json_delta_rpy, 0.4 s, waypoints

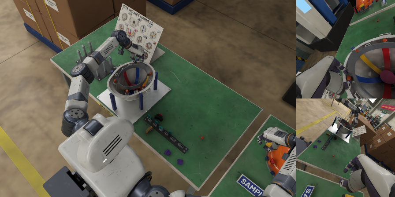R 599 -400 1094, 0 0 -100, 17 99 0, 11, tips 15 28 125, 16 65 125, 6 44 74, -10 41 66, -22 39 59. L 658 451 964, 1 0 -100, -67 74 -1, 9, tips 15 -30 124, 15 -65 125, 7 -42 70, -10 -41 62, -22 -39 57. Base. Camera -75 -325 2113, 41 39 -83, 68 -73 0

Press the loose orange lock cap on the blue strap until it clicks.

{"right": {"grip": 0.12, "thumb": {"thumb_x": 0.0, "thumb_y": -0.1, "thumb_z": 0.0}, "index": {"index_x": -0.2, "index_y": 0.5, "index_z": 0.1}, "middle": {"middle_x": -0.1, "middle_y": -0.1, "middle_z": 0.0}, "ring": {"ring_x": 0.0, "ring_y": 0.1, "ring_z": -0.2}, "little": {"little_x": 0.2, "little_y": -0.1, "little_z": -0.1}}, "left": {"position": {"x": 0.6, "y": 0.1, "z": 3.1}, "rotation": {"roll": 0.3, "pitch": 0.5, "yaw": 0.0}, "grip": 0.10, "thumb": {"thumb_x": -0.8, "thumb_y": 0.8, "thumb_z": 1.0}, "index": {"index_x": 0.3, "index_y": 0.2, "index_z": -0.1}, "middle": {"middle_x": -0.1, "middle_y": -1.1, "middle_z": 3.5}, "ring": {"ring_x": 0.0, "ring_y": 0.2, "ring_z": 3.1}, "little": {"little_x": 1.0, "little_y": 0.1, "little_z": 2.3}}, "base": {"forward": 0.0, "left": 0.1, "turn_left": 0.0}}
